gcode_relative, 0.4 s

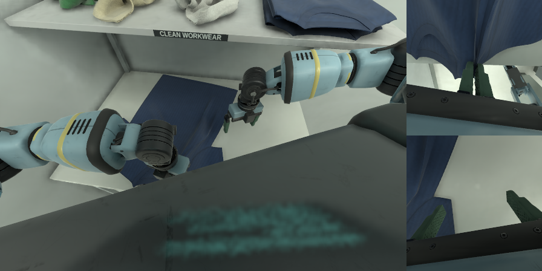R 421 -269 907, 0 0 -100, 0 -100 0, 110. L 296 25 926, 0 -1 -100, -60 -80 0, 6. Base. Head -17 57. Camera 122 -21 1394, 52 -16 -84, -30 -96 0

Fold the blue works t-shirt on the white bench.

T2 G91 G1 X5.5 Y25.3 Z41.1 A-0.1 B0.0 C-3.6 S4.6
